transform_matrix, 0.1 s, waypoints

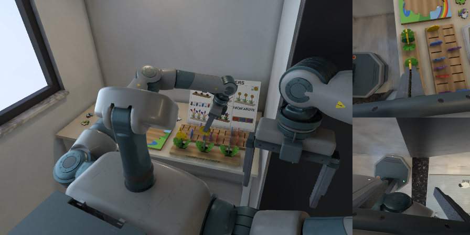R 185 -278 421, 0 0 -100, 0 -100 0, 128. L 665 66 175, -5 34 -94, 99 15 0, 3. Base. Camera -216 -247 845, 74 40 -54, 44 -89 -5
right matrix: 1.000 0.000 -0.002 0.185 0.000 -1.000 0.001 -0.278 -0.002 -0.001 -1.000 0.421; gripper: 0.128
left matrix: -0.141 0.989 -0.052 0.665 0.927 0.150 0.344 0.066 0.348 0.001 -0.937 0.175; gripper: 0.003
base: 0.000 0.000 0.000

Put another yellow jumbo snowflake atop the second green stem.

right matrix: 1.000 0.000 -0.001 0.186 0.000 -1.000 0.000 -0.277 -0.001 0.000 -1.000 0.421
left matrix: -0.125 0.991 -0.045 0.665 0.930 0.132 0.344 0.065 0.347 0.001 -0.938 0.161; gripper: 0.000
base: 0.000 0.000 -0.001
